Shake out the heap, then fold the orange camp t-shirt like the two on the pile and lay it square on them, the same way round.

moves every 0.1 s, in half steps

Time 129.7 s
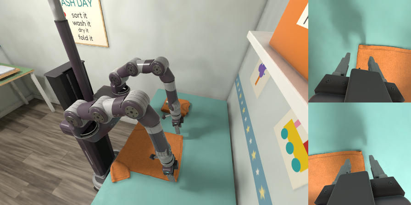C539 R530706341528596495477502403057e485586352 L551706421524597493472500404056e511586435

R516502499504508499500e502516499 L511504497e484524503
hold
R498498501e488510502 L496500501499500498500
hold
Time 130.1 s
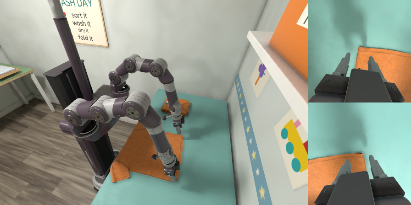C539 R532706341529596495474503403057e487587351 L552707420525597493474500403056e509588436

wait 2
R496500501500500500500
R498498499
R502498491496500499500
R509498481491502497500
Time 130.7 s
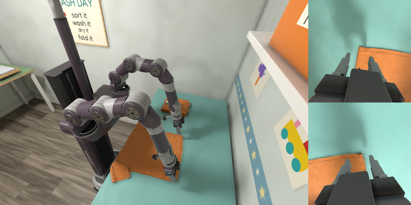C539 R532706340529596495474503403057e487587351 L552707420525596493474500404056e509589436

R515500473487504498500
R516500464485506498500 L498498501
R510502457482506503500
R504502457481508508500
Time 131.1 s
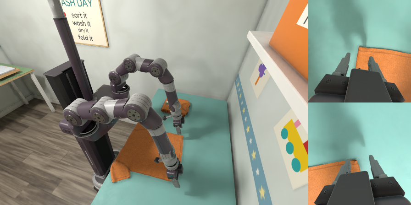C539 R535707334530594485471494404057e488590351 L552707420525596493474500404056e509589436

R495506462485508513500
R486510473491508517500
R479514485496506522500
R478516502503504524500
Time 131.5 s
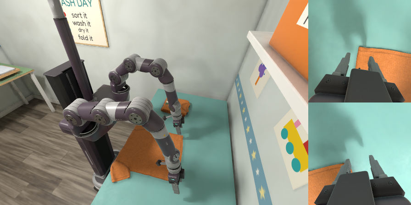C539 R534709326518595475468481407057e489594351 L552707420525596493474500404056e509589436

R477518520511502524500
R481516533518500520500
R487514541524496516500
R493510546526496511500
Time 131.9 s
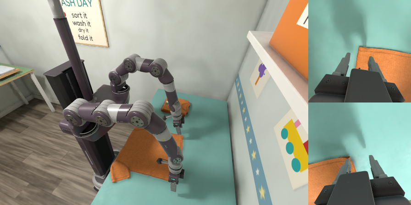C539 R531713331504599485470487405057e490598351 L552707420525596493474500404056e509589436

R496508543523496508500
R500504535520496504500
R501500525515496502500
R500500513
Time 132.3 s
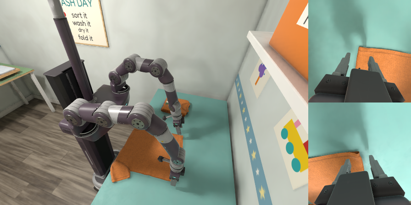C539 R531714338500600498473498404057e490600351 L552707420525596493474500404056e509589436

hold
hold
hold
R498498501500500500497 L502500499501500504500
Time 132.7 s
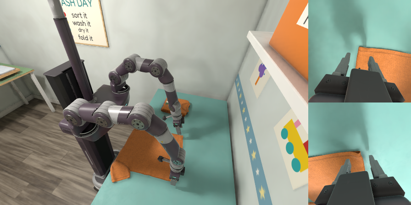C539 R531714339500600500473500404057e490600350 L552707420525596493474500404056e509589436

L504506499503500510500
R500500500 L506514498504500513500
R500504500 L506520498505500517497
R498508501499500498500 L508524498506500519500
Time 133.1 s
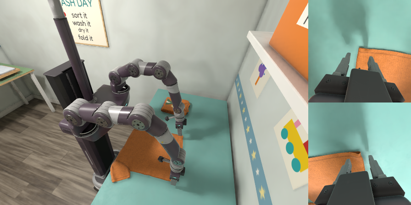C539 R531715339500600500474500404054e490601350 L554710420514599497474500404053e513591434

R498512501 L507530496504500520497
R498514501500500500497 L505534496503500518500
R498516501 L504534499505500515500
R498518501 L504530499503500511500
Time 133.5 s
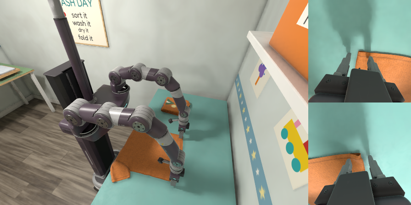C539 R531719339500600500474500404051e491604350 L555718419501600500474500404052e516602434

R498518501 L502524499
R499512502 L502512499
hold
R498498501 L498498501
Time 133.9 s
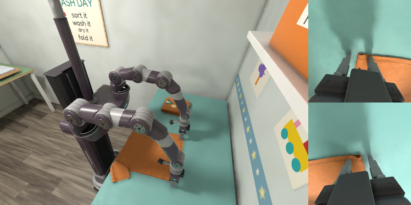C539 R531721339500600500474500404051e491607350 L556720419500600500474500404052e517606434

hold
hold
R498500501 L498500501
R498502501 L498502501
R498502501 L498504501
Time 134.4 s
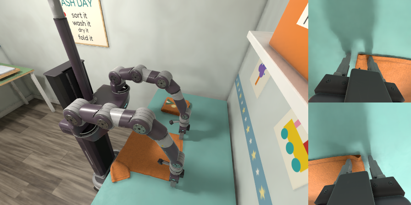C539 R531721339500600500474500404051e491607350 L556721419500600500474500404052e517607434

R498502501 L498504501
R498504501 L498504501
R499504502500500500490 L498504501501500502490
R499502504 L498504499
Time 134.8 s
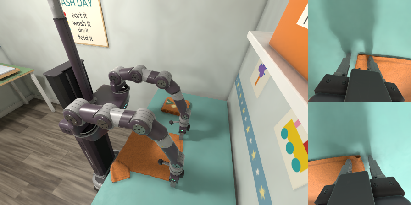C539 R531722339500600500474500404051e491608350 L556721419500600500474500404051e517607434

R500502506500500500481 L496504495502500499480
R500502508 L494504493
R500502508500500500490 L494504493502500499490
R500502508 L494504493
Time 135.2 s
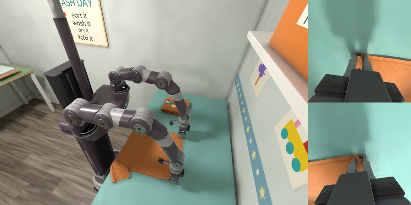C539 R531722340500600500474500404021e491608351 L555721417500600500474500404021e517607433

R500502508500500500490 L494502495500500500490
R500504508 L494504495
R500504508500500500495 L494504495501500502494
R498502509500500500495 L494502493501500502494
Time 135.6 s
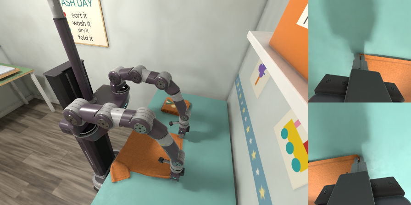C539 R532722342501600500473501404004e492608352 L555721416500600500473500404003e516607432

R498502509 L496504493
R500504506
hold
hold
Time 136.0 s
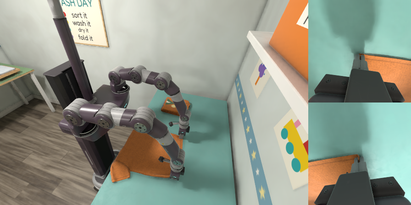C539 R532722343501600500473501404004e492608353 L554721415500600500473500404003e516608431

hold
L496502501
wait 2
R501498498 L503498497
R507492494498500499500 L510494493501500498500
R514490492497500497500 L520492490500500494500
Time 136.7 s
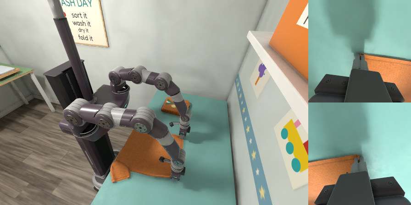C539 R534721342501600500473500404004e492608353 L556720414501600500473500404003e516608431

R518490490496500495500 L525492486498502492500
R521494487498502492500 L529494485498502492500
R525496484497502490500 L531496484498502492500
R526498484497502490500 L534498481497502490500
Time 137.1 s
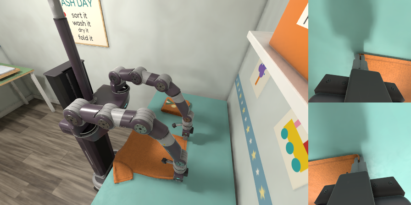C539 R538721340505600498473500404004e492609352 L561720411505600499472500404003e516610430

R526498484497504490500 L538498480497504490500
R528498483497504490500 L536498481497504490500
R528498483497502490500 L536498481497502490500
R526498484498502492500 L536498481497502490500
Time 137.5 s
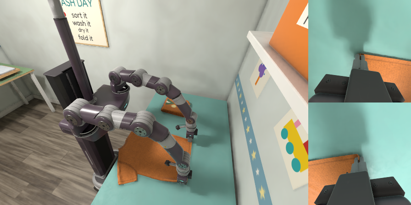C539 R544721336512599496471500404004e492612351 L570720407511599497470500405003e516615429

R526496484498504492500 L533498484497502490500
R521498487498502492500 L525498486498502492500
R516496491498502494500 L520498490498502494500
R507498496 L509498495
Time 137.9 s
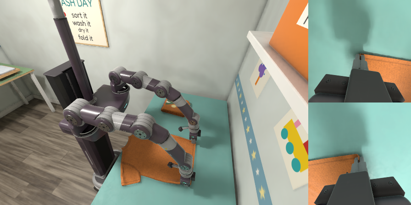C539 R550721333516599495469500405004e491615350 L576720404516599495469501405003e516620429

hold
hold
L498498501
hold
R498498499498500499531
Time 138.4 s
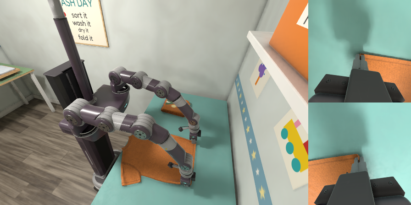C539 R550721333516599495469500405004e491615350 L576720404516599495469501405003e516620429

R495498491
R492494486500500500536
R486478481502500501500
R480458483501500504505
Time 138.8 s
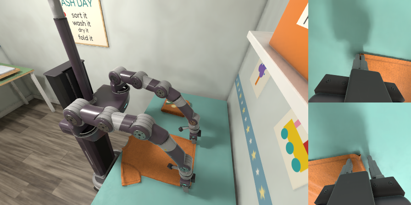C539 R548719330516599495469500405047e491613348 L576720403516599495469501405003e516620429

R471440494501496504500
R464434507502492506500
R458440513500484508500
R453452516500476508500
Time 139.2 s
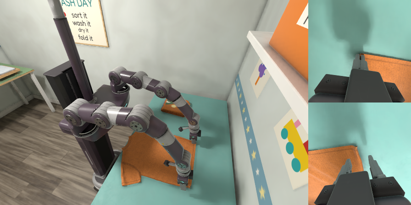C539 R542707330513599496474499403052e489598348 L576720404516599495469501405003e516620429

R448460520500470508500
R444462521500470508503
R436464523500470508500
R430468525500470506500
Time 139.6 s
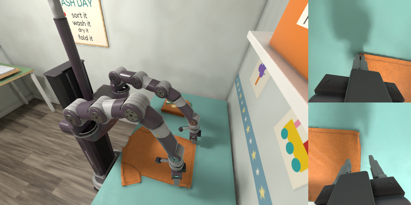C539 R532700333510600498492498400055e485586349 L576720403516599495469501405003e516620429

R425472529500470506500
R420474532500472508503
R412478535500470508500
R408482536500470508500
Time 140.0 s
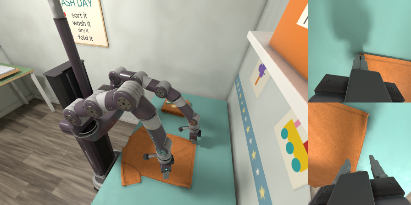C539 R515694340506600499516498401058e480574351 L576720403516599495469501405003e516620429

R407488536500472508500
R413492537500476508500
R426494531500480506500
R442496524499484504500
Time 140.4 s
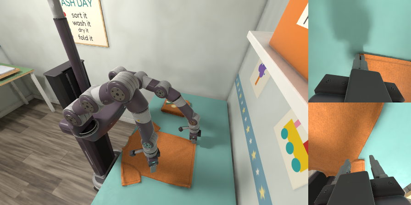C539 R497692347502600499533499406058e476567353 L576720404516599495469501405003e516620429

R467498514
R487500506
hold
hold
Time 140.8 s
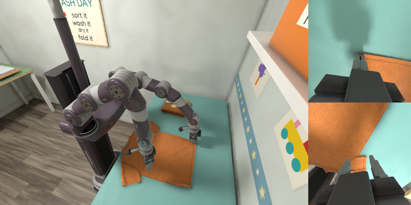C539 R493692348501600499537499407058e475567354 L576720403516599495469501405003e516620429

hold
hold
L499498502 B500501498
L499498504 B499502497
L499498504500498500500 B499503496
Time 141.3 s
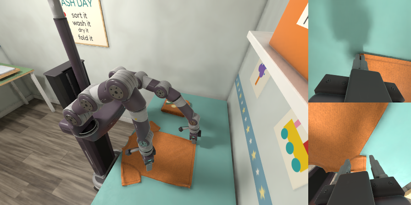C539 R493692348500600499536499407058e475567354 L576720403516599495468501405003e516620429

L500498506 B499504495
L500498506500498500500 B499505494
L500498508500496500500 B498505492
L501498508 B498506491
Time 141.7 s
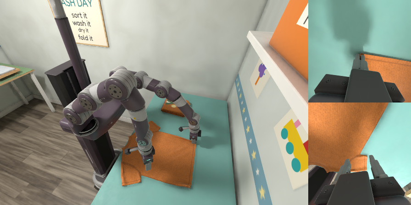C539 R492692349500600499535499406058e474567355 L576720404516599495468501405003e517621430

L499498509499496498500 B498507490
L499498511499496498500 B497508489
L502498512500494500500 B497508488
L502498512500494500500 B497509487
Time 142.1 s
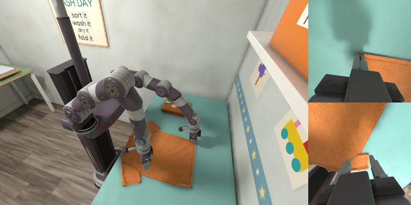C539 R489692350500600499532499405058e472567357 L576720404517598495469501405003e517620431

L502498512500494500500 B497510486
L502498512500494500500 B496510485
L501498515500494500500 B496511484
L501498514500494500500 B496512483
